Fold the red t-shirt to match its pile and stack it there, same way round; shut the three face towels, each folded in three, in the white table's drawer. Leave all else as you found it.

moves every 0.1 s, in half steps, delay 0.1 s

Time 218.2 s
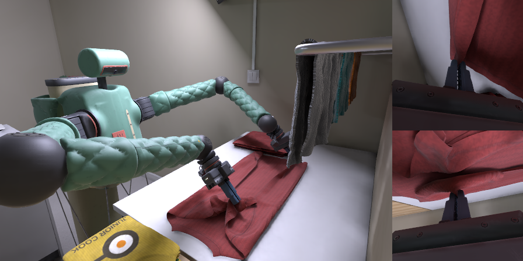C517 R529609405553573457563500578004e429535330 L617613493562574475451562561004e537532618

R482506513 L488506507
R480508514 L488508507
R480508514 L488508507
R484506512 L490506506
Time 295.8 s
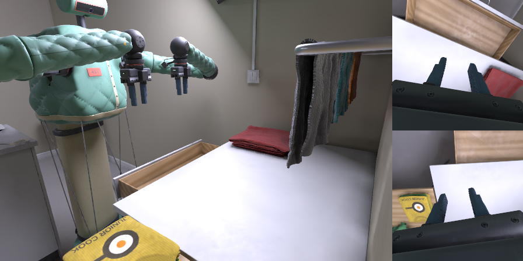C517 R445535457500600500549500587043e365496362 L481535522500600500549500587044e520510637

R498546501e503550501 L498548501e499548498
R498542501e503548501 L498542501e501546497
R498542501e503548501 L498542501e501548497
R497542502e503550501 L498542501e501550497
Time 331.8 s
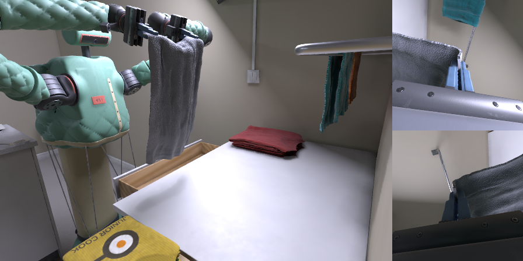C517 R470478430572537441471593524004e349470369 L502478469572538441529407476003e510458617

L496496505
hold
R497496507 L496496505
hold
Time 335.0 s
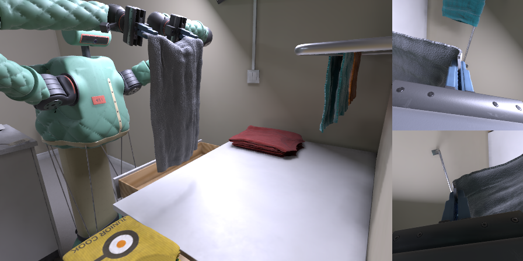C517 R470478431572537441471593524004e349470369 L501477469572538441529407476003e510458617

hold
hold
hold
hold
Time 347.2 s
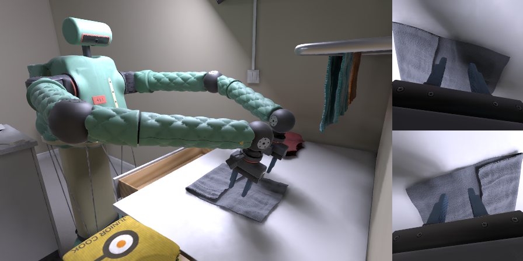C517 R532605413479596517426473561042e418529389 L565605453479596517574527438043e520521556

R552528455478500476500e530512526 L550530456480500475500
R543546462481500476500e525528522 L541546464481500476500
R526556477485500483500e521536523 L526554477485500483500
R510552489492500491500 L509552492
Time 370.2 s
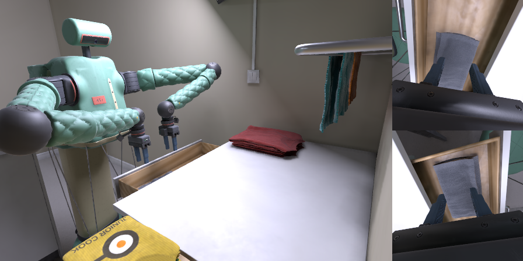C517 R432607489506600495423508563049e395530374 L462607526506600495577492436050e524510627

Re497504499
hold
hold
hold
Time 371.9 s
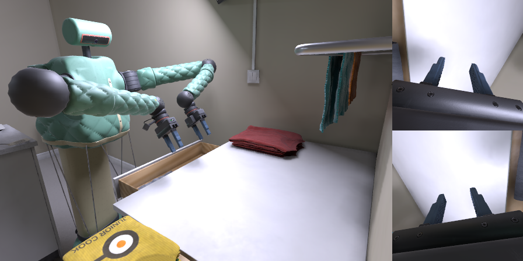C517 R479587472546580462438560551049e406511380 L511587510546580461562440449050e517504647

R600472468474500469500e537488527 L600472468474500469500
R602476468474500469500e543494532 L601476467474498469500
R603474470474500469500e542494531 L601474467474500469500
R604476467474498469500e541496533 L601476467472500470500
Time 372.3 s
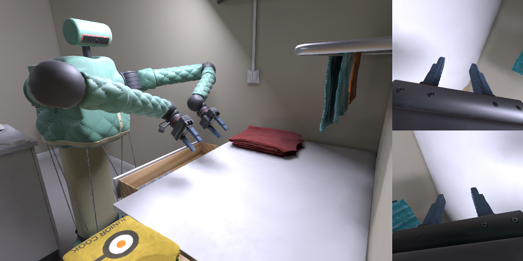C517 R504581465563557448456582536052e416506388 L536580504563558448544418463050e516510651

R600480468474498469500e542502535 L600480468472500470500
R598478469474500469500e546504538 L597476467474500469503
R597480467474500469500e547508539 L596478465474500469500
R595484468474500469500e543512537 L595484464474500469500
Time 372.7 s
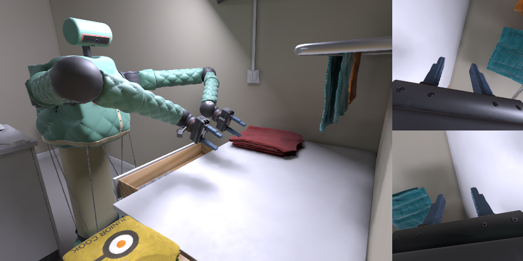C517 R523577459572535440473594522052e422505393 L555577498572536441528407477050e517517651

R591484466475498471500e542516538 L589484462474500469500
R590482464474498469500e543520540 L587482462474500469500
R585484463475500471500e544526541 L581482460472500470500
R580486463475500471500e546530545 L580484459472500470500
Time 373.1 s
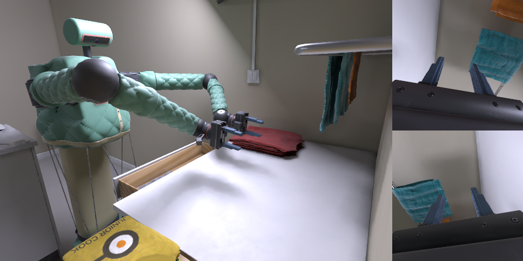C517 R543574452577508437494600505052e430506401 L574574491577508437506400494053e518528646

R581486460474498469500e543532544 L580486459474502469500
R579486461474498469500e546538549 L578486460474502469500
R578488462475498471500e538562540 L576486459474500469500
R577486461475500471500e533580536 L576484459472500470500
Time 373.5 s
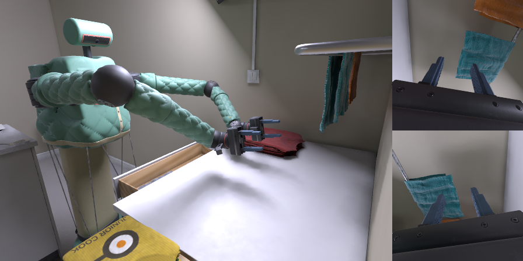C517 R561571445576479438516598487052e438510409 L592571483575480437484402513053e521540636

R573490458475500471500 L572490457473500472500
R574490460474498469500 L572488457473500472500
R573490458474498469500e537598557 L570486458474500469500e504548371
R567492460475500471500 L567488460475500471500e501542359
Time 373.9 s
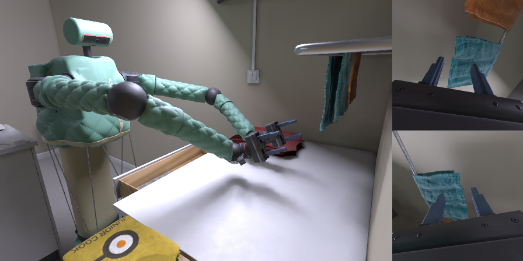C517 R577569436568453444537588470052e444522417 L609569475568453444464412530053e523550619

R549496466479500477500e531592563 L551490464478500476500e494538370
R536492478485498483500e523580554 L533492473485500483500e492532390
R516496488492500491500e511566538 L515494486492498491500
R500498496e509540527 L502494496496498498500
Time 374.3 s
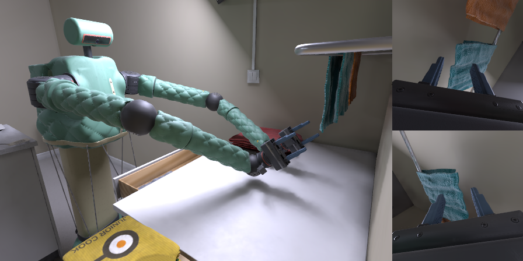C517 R588568430559436451550577459052e449537426 L620568469559436450451423541053e523555598

hold
hold
L496498498
hold
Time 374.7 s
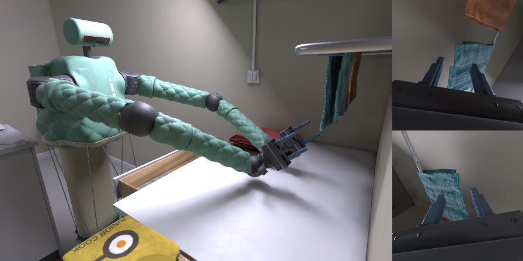C517 R588568430559435451550576459052e449539426 L620568469559435452450424541053e523556596

L495498496
R496498498
hold
hold
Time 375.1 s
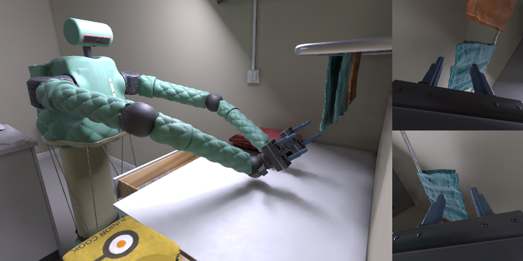C517 R588568430559436451550576459052e449539426 L620568468559436452450423541053e523556595

hold
R502490496 L501490495
R508480490 L505482490
R514470485 L510472482
R519464481 L515466479
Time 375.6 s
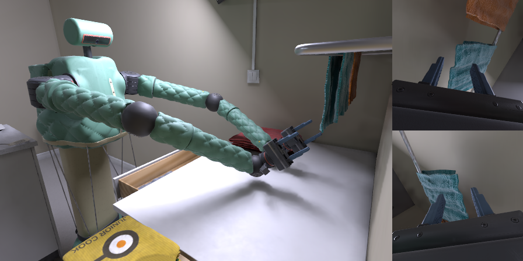C517 R590565428559435451550576459052e449539427 L621566466559436452451423541053e523555593

R523460479 L520462479
R523460479 L518462480
R523458479 L517462478
R523458479 L517462478
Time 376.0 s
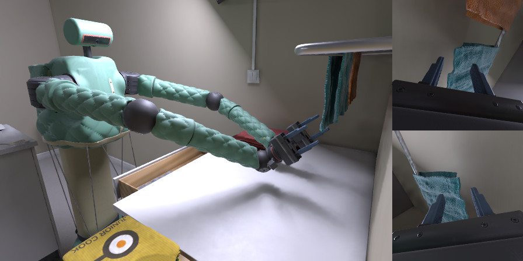C517 R596558424559435451550576459052e450536429 L626558462559435452450424541053e523552588

R522460478 L520464479
R520462479 L517462478
R516466483e519512542 L513468483
R510474489 L507476489
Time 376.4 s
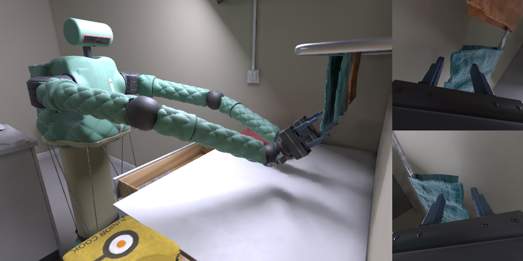C517 R601551420559435451550576459052e451535430 L630552458559435452450424541053e523550583

R502484496 L501486495
hold
L497498499
hold
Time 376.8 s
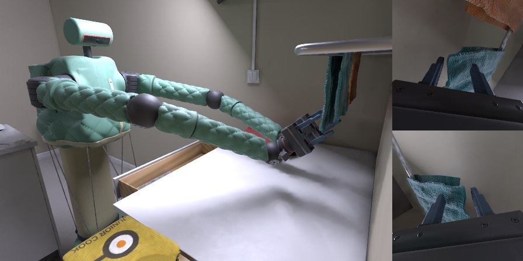C517 R602549419559435451550576459052e452533432 L631551457559436452450423541053e523549581

R497496499500500500493 L495496499500500500491
hold
R496496500 L496496500
hold
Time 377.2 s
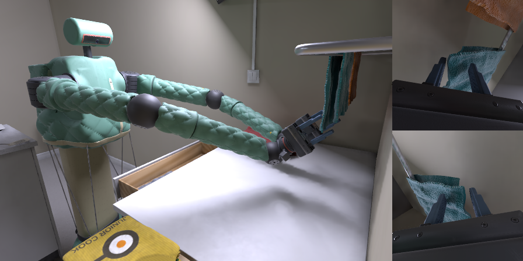C517 R602549419559436451550576459045e452533432 L631551457559436452451423541044e523549581

hold
R496496500500500500492 L496496500500500500493
hold
hold
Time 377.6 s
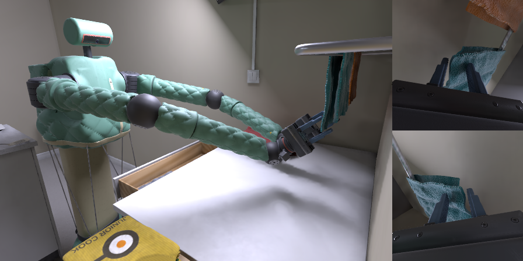C517 R602549419559436451550577459037e452533432 L631551457559436452451423541037e523549581

R495496499
hold
hold
R496496500500500500493 L496496498502500499492
hold
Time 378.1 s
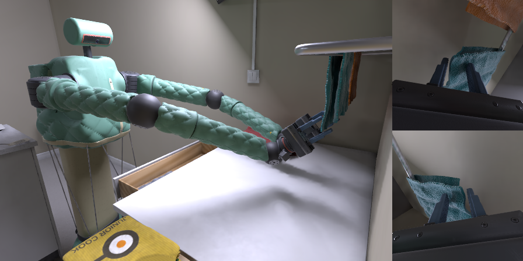C517 R602549419559436451550577459037e452533432 L631551457559436452451423541037e523549581

L496496500
hold
hold
hold
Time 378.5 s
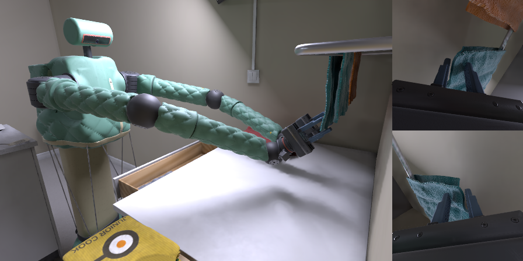C517 R602549419559436451550577459030e452533432 L631551457559436451450423541029e523549581

hold
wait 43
R496496500500500500492 L496496500500500500493
hold
hold
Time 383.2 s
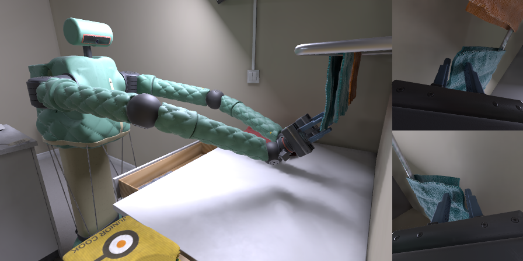C517 R602549419559436451549577459023e452533432 L631551457559436451450423541026e523549581

hold
R495496499500500500492 L495496499500500500492
hold
hold
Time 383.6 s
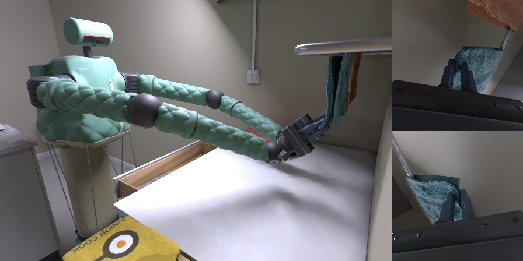C517 R602549419559436451549577459014e452533431 L631551457559436451451423541014e523549581

hold
R496496500500500500493 L497496499500500500486
R496496500500500500493
L496496500
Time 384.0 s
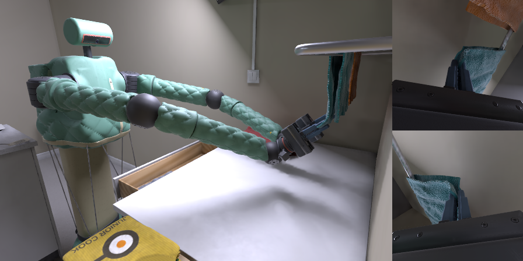C517 R602549419559436451549577459005e452533431 L631551457559436451451423541003e523549581

hold
hold
hold
hold
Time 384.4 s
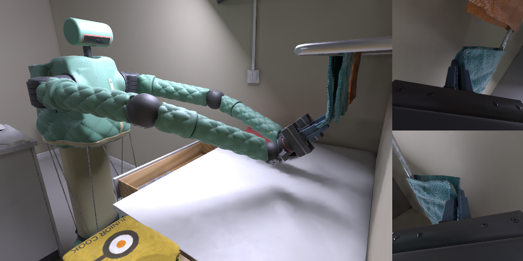C517 R602549419559436451549577459005e452533431 L631551457559436451451423541003e523549581

hold
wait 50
R496494500 L497494502
hold
R496494500
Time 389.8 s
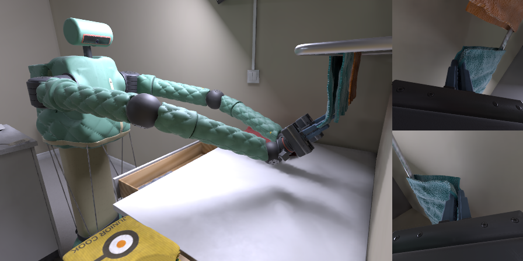C517 R602549419559436451549577459005e452533431 L631551457559436451451423541003e523549581

hold
hold
R485492509501500502500 L485490509501500502500
R470486520506500506500 L474484518506500506500e504492526
R454476532510498508500 L461472533508500509500e507484559
